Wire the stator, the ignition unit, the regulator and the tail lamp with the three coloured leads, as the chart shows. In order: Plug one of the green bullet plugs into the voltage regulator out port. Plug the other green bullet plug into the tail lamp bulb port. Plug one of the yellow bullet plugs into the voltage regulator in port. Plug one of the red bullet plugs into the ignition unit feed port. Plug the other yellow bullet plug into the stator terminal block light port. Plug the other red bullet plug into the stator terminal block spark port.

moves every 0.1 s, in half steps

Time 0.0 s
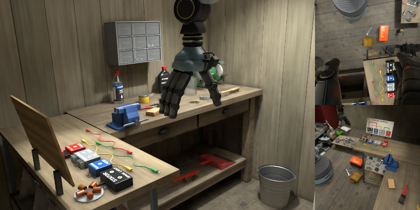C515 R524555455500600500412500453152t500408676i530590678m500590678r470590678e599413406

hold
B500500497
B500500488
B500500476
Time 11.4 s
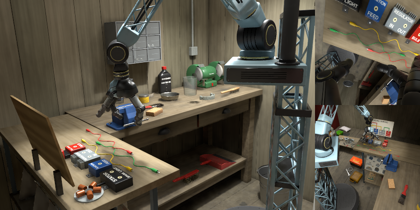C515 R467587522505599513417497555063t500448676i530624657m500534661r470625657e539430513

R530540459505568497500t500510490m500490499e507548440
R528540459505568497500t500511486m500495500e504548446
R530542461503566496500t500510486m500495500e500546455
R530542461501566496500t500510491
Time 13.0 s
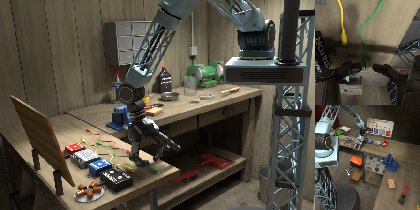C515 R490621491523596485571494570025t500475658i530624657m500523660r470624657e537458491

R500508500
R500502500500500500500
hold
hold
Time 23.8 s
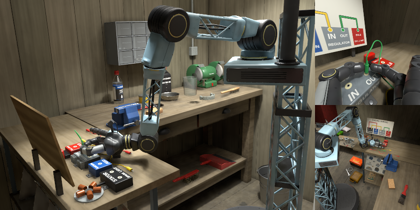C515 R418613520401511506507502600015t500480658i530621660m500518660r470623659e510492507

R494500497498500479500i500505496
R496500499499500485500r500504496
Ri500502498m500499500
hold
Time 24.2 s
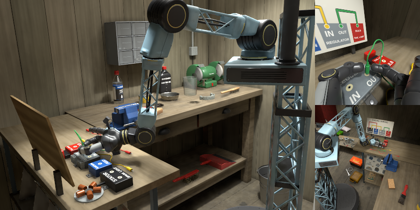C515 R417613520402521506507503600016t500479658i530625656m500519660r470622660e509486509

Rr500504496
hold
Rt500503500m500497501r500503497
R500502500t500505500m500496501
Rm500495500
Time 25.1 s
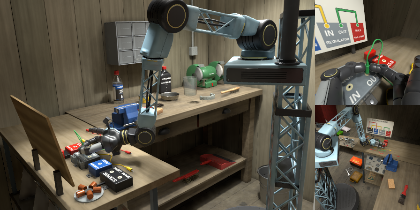C515 R417614520402521506507503600006t500484657i530623658m500513660r470619662e509486509

R500504500t500518489i500493506m500471480r500494504
R500506500i500492506r500494504
R502508500i500492506r500493505
R502510500i500492506r500492505
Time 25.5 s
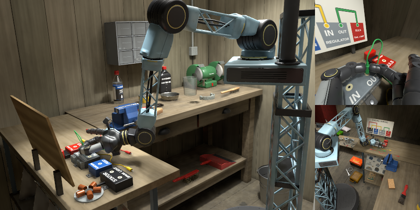C515 R417614520402521506507503600004t500485657i530614666m500513659r470612667e509487509

R502512500i500492505r500492505
R500514500i500492505r500493504
R500516500r500493504
R502516500i500494503
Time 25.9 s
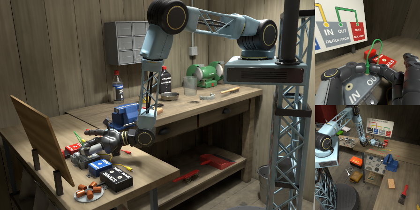C515 R417615520402521506507503600004t500485657i530605672m500513659r470603673e509488509

hold
Ri500496502r500497501
Ri500496502
Ri500496502r500498501
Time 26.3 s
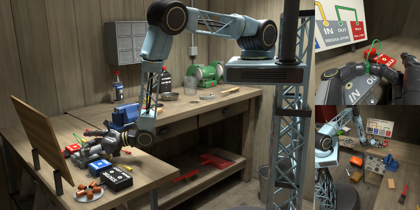C515 R417615520402521506507503600004t500485657i530599675m500513659r470598675e509488509

R500504500r500497501
R500498500
R502494500
hold
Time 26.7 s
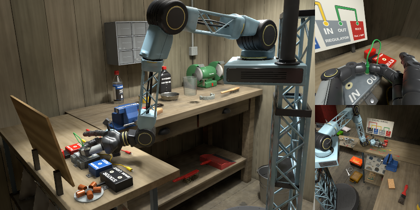C515 R417615520403521506507503600004t500485657i530597676m500513659r470595676e509487509

R500498500t500518489i500498500
R500502500
hold
hold
R502502500t500515491i500503499m500474483r500503499
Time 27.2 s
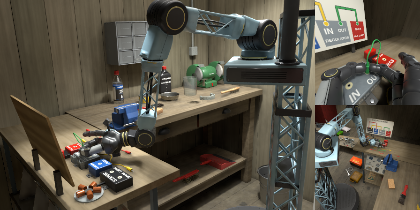C515 R417615520402521506507503600004t500485657i530594676m500513659r470595676e509488509

R502500500t500504496i500515493m500489492r500514493
R504500501t500491501i500518490m500507499r500521487
R504500501t500486503i500520487m500514501r500523485
R508496500t500485503i500516489m500516501
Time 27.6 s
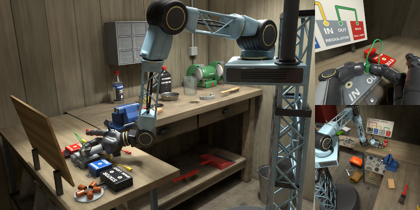C515 R417615520402521506507503600016t500478658i530612667m500518659r470615665e509487509

R512494500t500491501i500512490m500511501r500510492e508492491
R518492501501498496500t500497499m500503500
R524490504500498492500
R524486511497496481500i500502499
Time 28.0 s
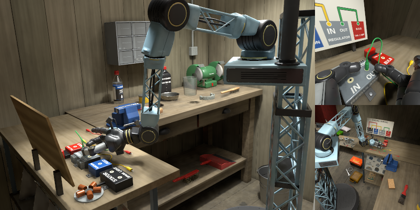C515 R421614520403524505506502600034t500470658i530624657m500528660r470623658e510484509

R521486518497492471500
R515490527498488459500
R510496532500482449500e495394578
R503496537503478443500
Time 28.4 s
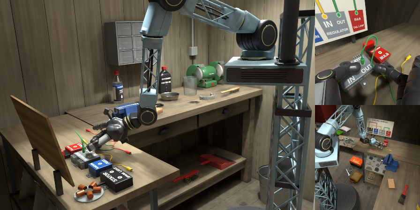C515 R425613525413550497498503600033t500470658i530625657m500527660r470623658e509465520

R499498538505476444500
R497500538506474448500
R497500538509474453500
R495500536510472457500
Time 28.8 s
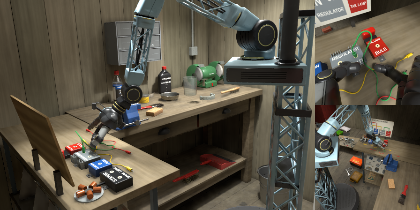C515 R425614532438578487482502598033t500471658i530625657m500527660r470623658e507450543

R496500532511470461500
R496502534513470464500
R494502531514470468500
R494502531516466468500
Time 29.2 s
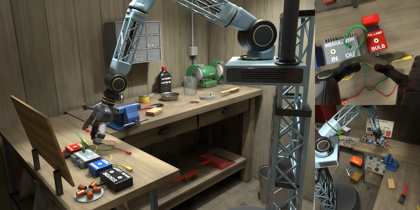C515 R425614538463592485461499592033t500471658i530625657m500527660r470623658e503449566

R493502535520460467500e480530592
R494504540525452466500e480540563
R495504538526448468500e479544535
R497506536528444473500e480544510
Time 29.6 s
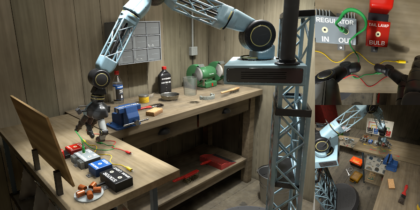C515 R425615546489599495432496573033t500471658i530625657m500527660r470623658e499456580

R497506536529442477500e483538491
R500508535530440483500e486530477
R500508533531438490500e491518470
R500508531528440493500e496510467
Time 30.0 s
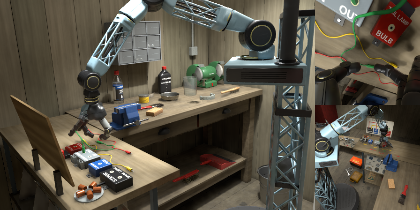C515 R425617554499599514406495534033t500471658i530625657m500527660r470623658e496462577

R501512527523446494500
R502516521517456497500
R501516516512468500500
R500514512508478501500
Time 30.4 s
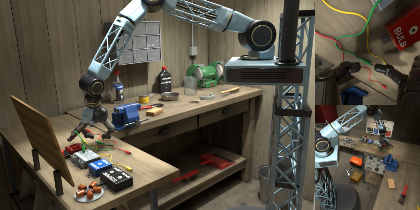C515 R425620560495597526400495500033t500471658i530625657m500527660r470623658e496463572

R501512506506488501500
R502508502502496500500
R502504500
R502500500500500500500
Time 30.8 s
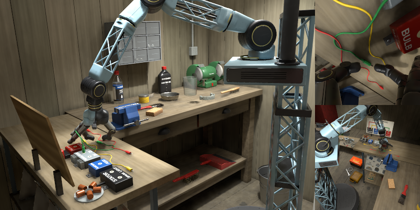C515 R425622560493596527400494494033t500471658i530625657m500527660r470623658e495464571

R500500500
hold
hold
hold
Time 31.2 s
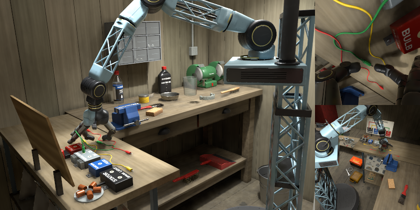C515 R425622560493596527400494494033t500471658i530625657m500527660r470623658e495464571

R506494503500494500500t500503500m500498500
R509486506500486500500t500502499m500497499r500501499
R514476511500476500500t500507497i500497503m500488495r500498501
R519468516500466500500t500502500i500499500m500498500r500502498
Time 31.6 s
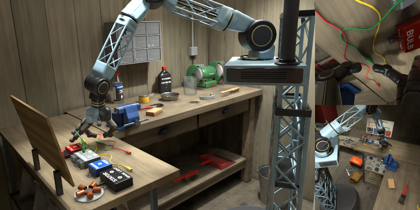C515 R427618562489596526402494480022t500475656i530623658m500520657r470620661e497460572

R525462519500456500500t500504499i500499501m500494499r500501499
R526458521500446500500t500499501i500502498m500504503e527442538
R523464521500440498500t500499501r500505496
R515474515500436498500
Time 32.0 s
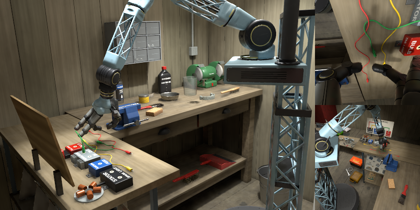C515 R432610566479596520419495441025t500475658i530622659m500523660r470622659e503448579

R507488507500434498500i500503497
R498500500498436500500
R491516494498436500500
R483528491500438500500e489532557
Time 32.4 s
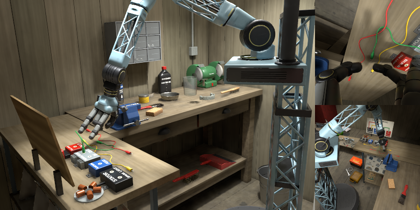C515 R431611565473596507458495410026t500474658i530622659m500524660r470625657e504446588

R480538488500446500500e483546556
R480540488498456500500e481548545
R484536489498466500500e483544533
R487530491500476500500e487536524
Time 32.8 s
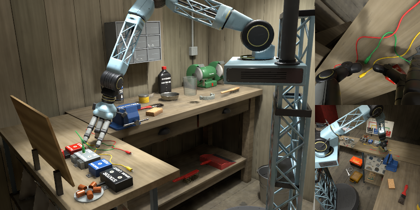C515 R427619562472596499488495401026t500474658i530622659m500524660r470625657e501456598

R493522497500488500500
R496514497498496502500
hold
R502500498500500500500
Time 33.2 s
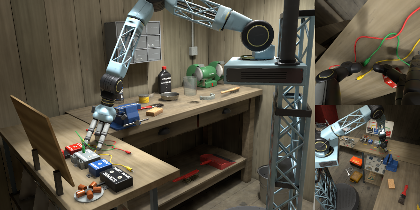C515 R426622562472596497491494401026t500474658i530622659m500524660r470625657e499459600

hold
R500500500
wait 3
R498504500
R496508497500498500500
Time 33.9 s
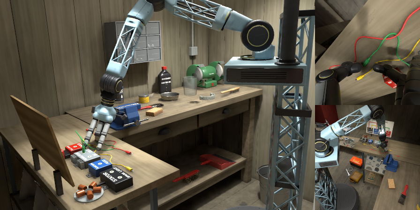C515 R426622562472596497491495401026t500474658i530622659m500524660r470625657e499460599

R496510497
R498510498
R498508498
R500508500
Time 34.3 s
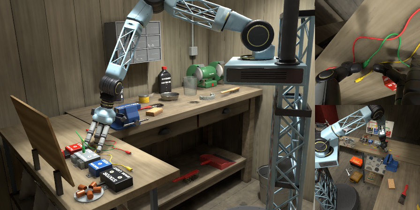C515 R425624561472596497492495400026t500474658i530622659m500524660r470625657e498462599

R500510502
R500512500r500499501
R500498500
Rr500498502
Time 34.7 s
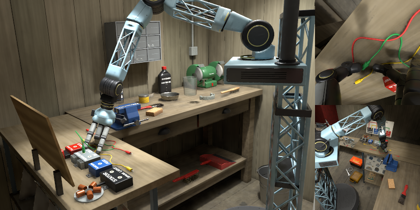C515 R425625561472596496492494401026t500474658i530622659m500524660r470627655e498462599

Rr500497502
Rr500499501
R500500500500500500500
hold
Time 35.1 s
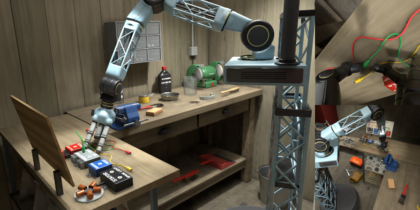C515 R425625561472596496492494400026t500474658i530622659m500524660r470626656e498462599

hold
R500504500
R500508502r500499501
R502512502
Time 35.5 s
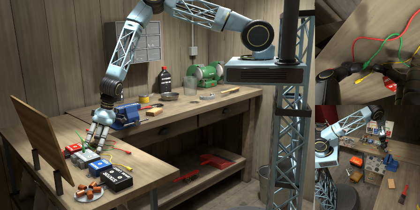C515 R425626561472596496492493401026t500474658i530622659m500524660r470627655e498462599

R500498500r500498501
hold
Rr500497502
Rr500502498
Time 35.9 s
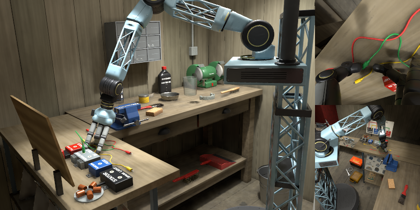C515 R425625561472596496492494401026t500474658i530622659m500524660r470620661e498462599

hold
hold
Rr500504496
Rr500505496
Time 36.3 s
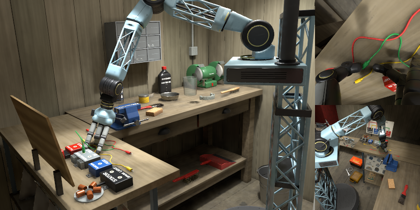C515 R425625561472596496492494400026t500474658i530622659m500524660r470621660e498462599

R502500502502498500500r500505495
R503502505502496500500r500505494
R504504503502494500500r500502498
R504508501r500501500
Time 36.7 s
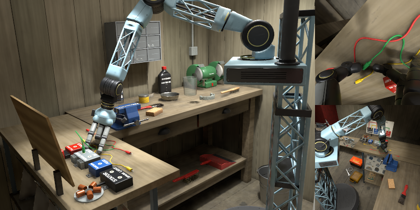C515 R425626562472596497495495400026t500474658i530623659m500524660r470624657e498462598

R500500500500500500500r500502498
R502496498i500504496r500501499
Rr500502498
Ri500503497
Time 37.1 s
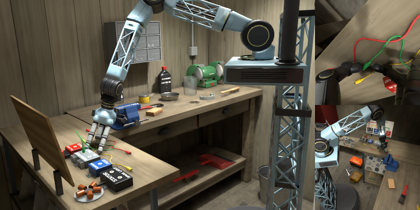C515 R426626562472596497494495400026t500474658i530624658m500524660r470622659e498462598

R500500500500498500500r500503498
hold
Rr500503497
R501500496
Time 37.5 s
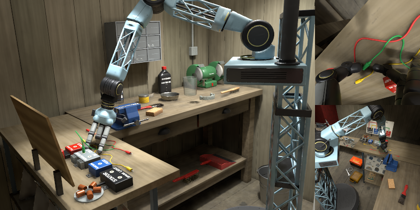C515 R426626562472596496495495400026t500474658i530623658m500524660r470623658e498462599

R501502494500498498500r500503497
R503504494
R503508496r500504496
R503508496r500503497
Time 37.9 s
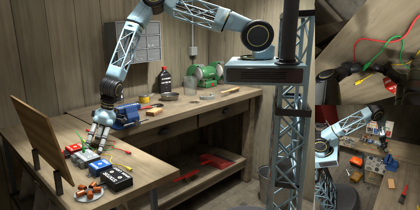C515 R426626561473596496494494400026t500474658i530623658m500524660r470623658e498463600

R503508496r500502498
hold
R500500500500500500500i500504496r500502499
R500500498502498500500r500501499
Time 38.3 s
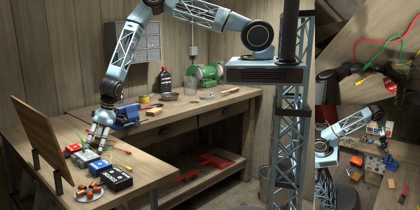C515 R425626562473596496494494400026t500474658i530624658m500524660r470624658e498463600

Ri500504495r500503497
Ri500503497r500504496
Ri500502497r500503497
Rt500499500r500503498
R503500496t500501500i500502498m500499500r500504497
